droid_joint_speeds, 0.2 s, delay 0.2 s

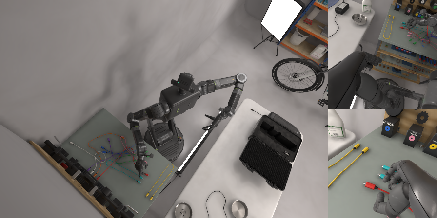R joints -31 22 35 124 23 -62 56, 295 -478 43, 38 22 -90, 51 -86 0, 14, tips 17 27 106, 17 67 108, 6 43 74, -10 41 66, -21 39 60. L joints -54 108 47 133 132 -45 16, 235 135 258, -63 -41 -66, -71 65 26, 96, tips 15 12 123, 21 -106 124, 4 -106 125, -13 -107 122, -28 -104 102. Torso joints 394. Base. Camera 539 -696 1720, -35 35 -87, 53 84 13

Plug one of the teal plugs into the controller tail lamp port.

[0.00, 0.00, 0.00, 0.00, 0.00, 0.00, 0.00, 0.86, 0.000, 0.000, 0.000, 0.000, 0.000, 0.000, 0.000, 0.000, 0.000, 0.000, 0.000, 0.000, 0.000, 0.000, 0.000, 0.00, 0.00, 0.00, 0.00, 0.00, 0.00, 0.00, 0.00, 0.000, 0.000, 0.000, 0.000, 0.000, 0.000, 0.000, 0.000, 0.000, 0.000, 0.000, 0.000, 0.000, 0.000, 0.000, 0.000, 0.000, 0.000, 0.00]
